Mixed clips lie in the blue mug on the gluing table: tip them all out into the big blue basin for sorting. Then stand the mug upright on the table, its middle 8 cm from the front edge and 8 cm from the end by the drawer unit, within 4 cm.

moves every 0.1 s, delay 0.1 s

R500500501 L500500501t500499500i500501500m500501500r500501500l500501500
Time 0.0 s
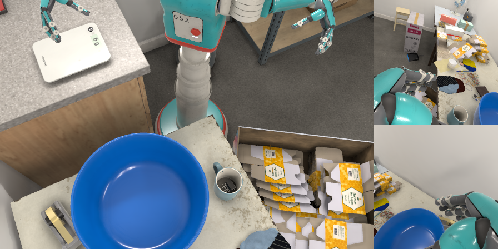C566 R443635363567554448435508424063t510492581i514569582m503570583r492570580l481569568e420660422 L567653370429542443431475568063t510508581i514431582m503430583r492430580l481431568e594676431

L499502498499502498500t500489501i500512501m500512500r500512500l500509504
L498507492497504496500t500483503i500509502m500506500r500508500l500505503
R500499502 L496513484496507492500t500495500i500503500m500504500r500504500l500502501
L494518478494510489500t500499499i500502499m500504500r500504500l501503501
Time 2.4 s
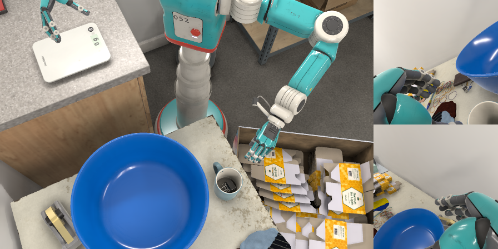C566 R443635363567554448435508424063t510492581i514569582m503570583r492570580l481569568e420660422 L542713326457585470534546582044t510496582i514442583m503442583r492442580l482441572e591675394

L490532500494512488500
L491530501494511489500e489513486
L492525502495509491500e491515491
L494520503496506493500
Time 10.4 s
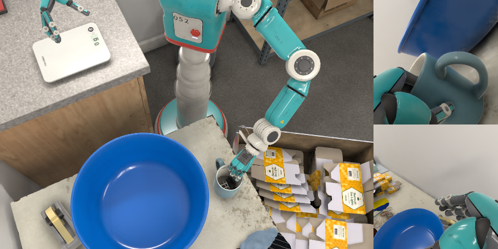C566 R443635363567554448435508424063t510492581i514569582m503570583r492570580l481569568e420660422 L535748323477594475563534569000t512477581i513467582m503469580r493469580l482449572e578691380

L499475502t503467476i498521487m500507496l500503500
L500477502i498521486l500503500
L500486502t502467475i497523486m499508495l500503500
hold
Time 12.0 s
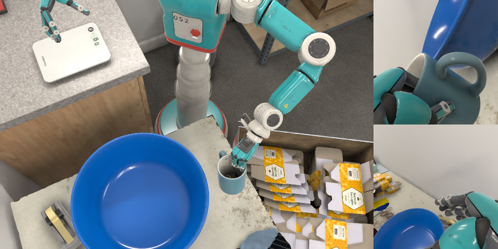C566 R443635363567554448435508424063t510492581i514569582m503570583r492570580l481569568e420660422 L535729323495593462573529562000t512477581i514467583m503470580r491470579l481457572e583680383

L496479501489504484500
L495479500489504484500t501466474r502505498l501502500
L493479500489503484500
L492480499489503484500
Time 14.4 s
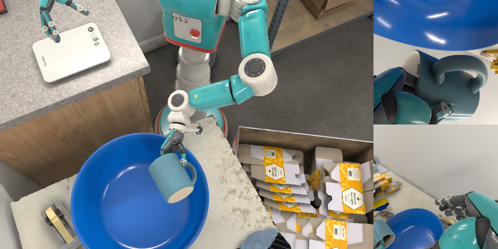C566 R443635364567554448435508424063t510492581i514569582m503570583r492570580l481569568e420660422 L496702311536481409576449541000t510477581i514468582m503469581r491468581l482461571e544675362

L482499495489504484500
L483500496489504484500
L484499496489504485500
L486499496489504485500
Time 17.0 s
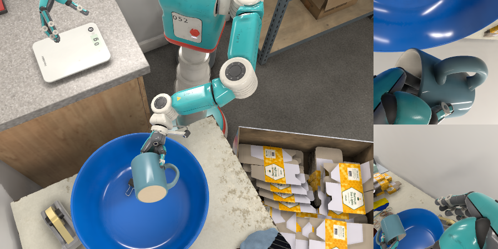C566 R443635364567554448435508424063t510492581i514569582m503570583r492570580l481569568e420659422 L484699311523462411564437544000t511477581i514468582m503470581r493469580l482462572e534680363

L517493513511496515500
L518494514511496515500r499506496l501501500
L519495514511496514500
L520496515512496514500e520496501
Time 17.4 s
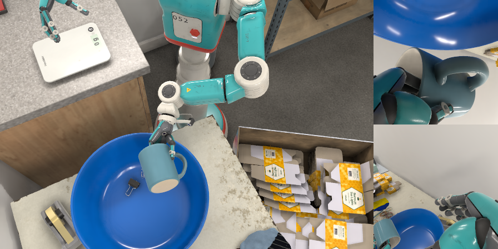C566 R443635364567554448435508424063t510492581i514569582m503570583r492570580l481569568e420659422 L491697316535484407575445537000t510477581i514468582m503469581r493468580l482461572e542678362

L521497515512495515500m500508495r503510494l500501500e521497502
L522498516511495515500e521497503
L522500516511496515500
L522501516511496515500r502508495l500502499
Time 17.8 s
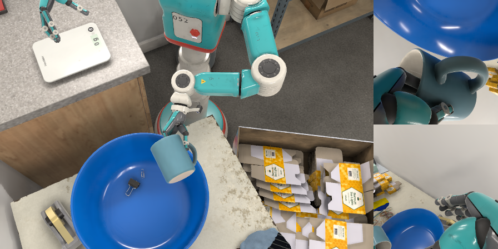C566 R443635364567554448435508424063t510492581i514569582m503570583r492570580l481569568e420660422 L500697322541508409583455534000t510477581i514468582m503470580r492468580l482462572e551677363

L523503516512496515500
L524505516512496514500
L523507515511496514500r504510495l500501500
L523508515511496515500
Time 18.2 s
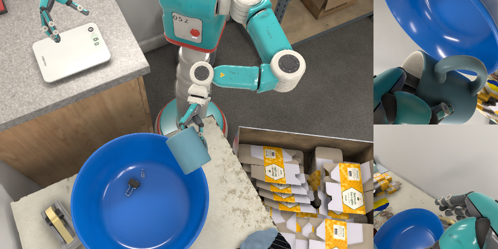C566 R443635364567554448435508424063t510492581i514569582m503570583r492570580l481569568e420660422 L509699329542533415589468532000t510477581i514468582m503470580r490469579l481463571e563677366

L522510515512495515500
L521511515512495515500
L519513514511496514500
L518515513511496514500
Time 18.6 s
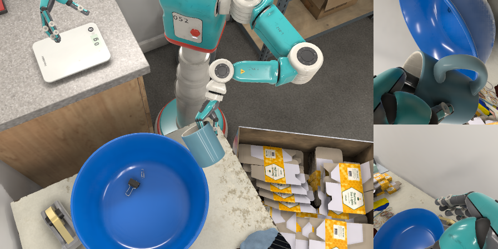C566 R443635364567554448435508424063t510492581i514569582m503570583r492570580l481569568e420660422 L518705335538556426593482533000t510477581i514468582m503470580r491469580l482463572e574678373

L515517512512496515500
L512518512512496515500
L507519512512496514500
L503520512511496514500
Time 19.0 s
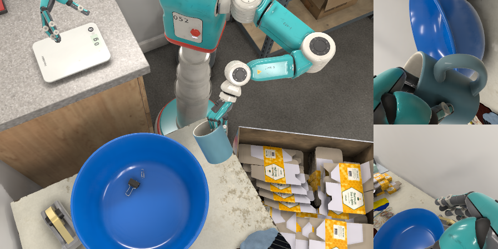C566 R443635364567554448435508424063t510492581i514569582m503570583r492570580l481569568e420660422 L524712340528574439593496537000t510477581i514468583m503470580r491470580l482463572e583679381

L500521512511496515500
L498522513512496515500
L497522513512496515500
L495522512511496515500
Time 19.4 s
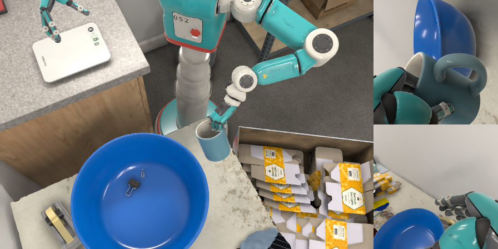C566 R443635363567554448435508424063t510492581i514569582m503570583r492570580l481569568e420660422 L524722345514588454590508543000t511477581i514468583m503470580r491470580l482463572e585680385

L494522512511496514500
L494522512512496514500
L495522511512496515500
L495521510511496514500l500502500
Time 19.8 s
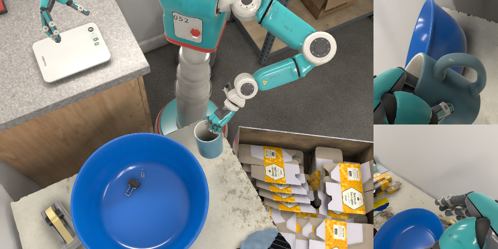C566 R443635363567554448435508424063t510492581i514569582m503570583r492570580l481569568e420660422 L522732350496596471584519550000t511477581i514467583m503470580r491470580l482463572e585683386

L495520510509497512500
L496518510506497509500
L497515509503498505500
L498510508l500502499
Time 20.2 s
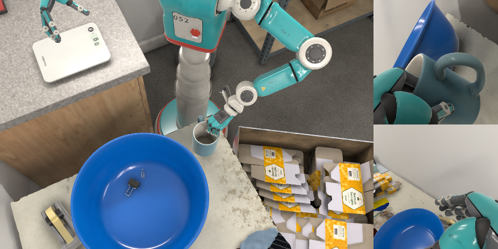C566 R443635363567554448435508424063t510492581i514569582m503570583r492570580l481569568e420660422 L519742354481597484578525557000t511477581i514467583m503470580r492471579l482464572e585688387

L499505505
hold
hold
hold
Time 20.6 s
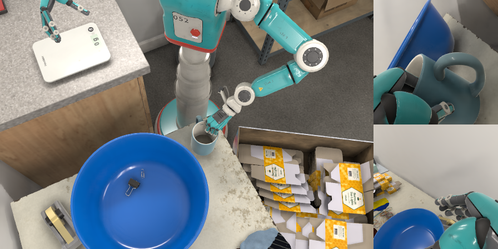C566 R443635363567554448435508424063t510492581i514569582m503570583r492570580l481569568e420660422 L518745356479597484577526558000t511477581i514467583m503471580r492471579l482465571e584690387

hold
hold
L499499501
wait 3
L499505502501500499500
L497511503502500497500
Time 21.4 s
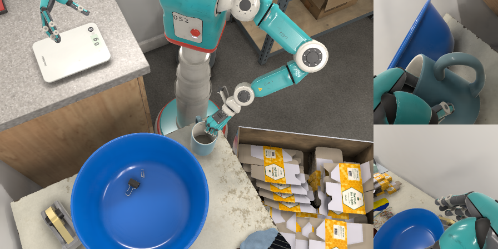C566 R443635363567554448435508424063t510492581i514569582m503570583r492570580l481569568e420660422 L518745355479597484577526558000t511477581i514467583m503471580r492471579l482465571e584690387

L497512503
L499509502501500499500
L500506502t500465474m500506496r502507496l501502500
L500503501
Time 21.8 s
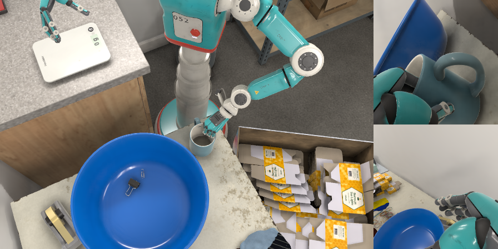C566 R443635363567554448435508424063t510492581i514569582m503570583r492570580l481569568e420660422 L517750356482598487578522559000t511477581i514467583m503471580r492471579l482465571e582693386

L500501501
Lr501505497
R500500501
Lr500504497l500502499
hold
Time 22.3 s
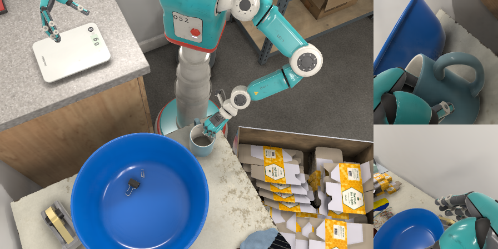C566 R443635364567554448435508424063t510492581i514569582m503570583r492570580l481569568e420660422 L517751356483598487578522559000t512477581i514467583m503470580r493471580l482466572e581694386

L500499501
Li497520488r503508496
hold
hold
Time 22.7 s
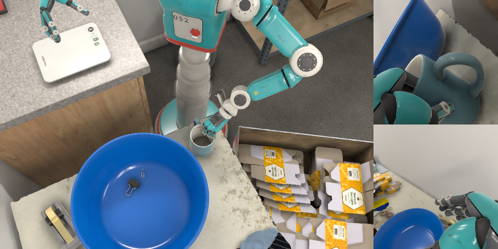C566 R443635364567554448435508424063t510492581i514569582m503570583r492570580l481569568e420660422 L517750356483598487578522559000t511477581i514467583m503470580r491471579l482466571e581694386

hold
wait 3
Lt500472483i498515492m500505497r502505497
Lt498491497i500505498m500501499r501502499l500501500
Lt500501500i500499500m500499500r500499500l500499500
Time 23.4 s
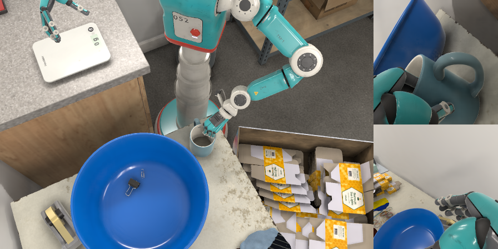C566 R443635364567554448435508424063t510492581i514569582m503570583r492570580l481569568e420660422 L517750356483598487578522559000t512477581i514467583m503470580r491472580l482466571e581694386

Lt499503500i500497500m500496500r500496500l499496500
Lt499504500i500494500m500493501r500494500l499494500
Lt498517500i501478499m500483502r499475501l499483501
Lt498518500i499478499m500481502r500478501l499484501
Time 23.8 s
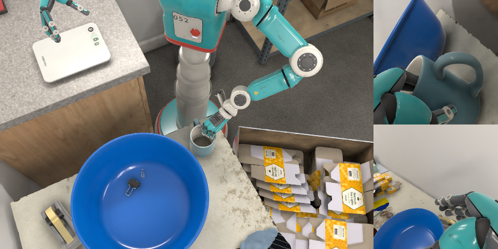C566 R443635364567554448435508424063t510492581i514569582m503570583r492570580l481569568e420660422 L517750356482598487578522559008t512481582i514462583m503465581r492467580l481462572e581694386

Lt499510500i499486499m500484501l501485500
Lt499501500i499497500r501493499
hold
L500498501m499498500
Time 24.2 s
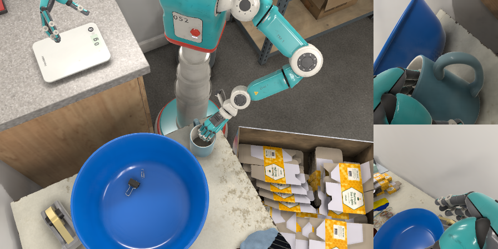C566 R443635364567554448435508424063t510492581i514569582m503570583r492570580l481569568e420660422 L517750356482598487578522559038t510494582i514445583m503447582r492446580l482444572e581694386

L500491501
L500482500500500499500
L499471500
L499463501499501501500t500507500i500493500m500493500r500493500l500496499
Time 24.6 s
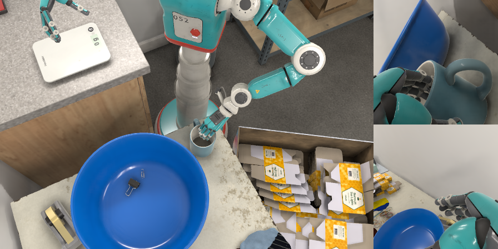C566 R443635364567554448435508424063t510492581i514569582m503570583r492570580l481569568e420660422 L517745356483598487578521559037t510493582i514445583m502445582r492445580l482444572e582691385

L503460504496501505500t500515499i500487500m500485500r500487500l500489496
L509461508494500509500
L515464512492499510500i500492499r500492500
L520468515492500510500r500496500
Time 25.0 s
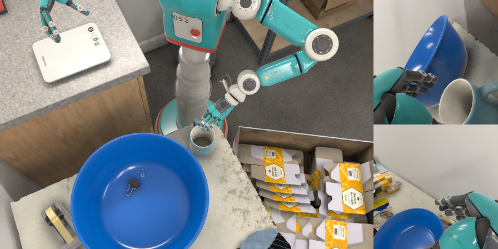C566 R443635364567554448435508424063t510492581i514569582m503570583r492570580l481569568e420660422 L519729357475595481576532557063t510506582i514433583m502432583r492433580l482434569e587682389

L521475516493500509500
L518484514495501507500
L511493508498501504500
hold
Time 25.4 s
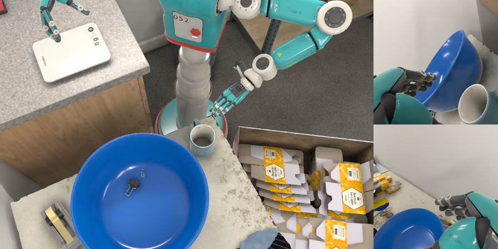C566 R443635364567554448435508424063t510492581i514569582m503570583r492570580l481569568e420660422 L526719363464589473572545553063t510508581i514431582m502431582r492430580l482433568e593671401

L501500501
hold
hold
hold
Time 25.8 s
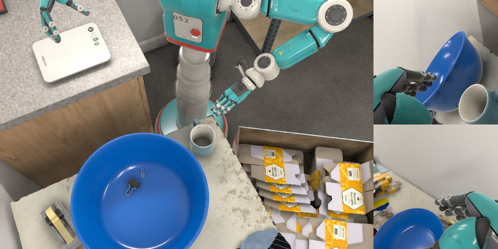C566 R443635363567554448435508424063t510492581i514569582m503570583r492570580l481569568e420660422 L527719363464589473572545553063t510508581i514431582m502431582r492430580l482433568e594670402

hold
hold
hold
hold
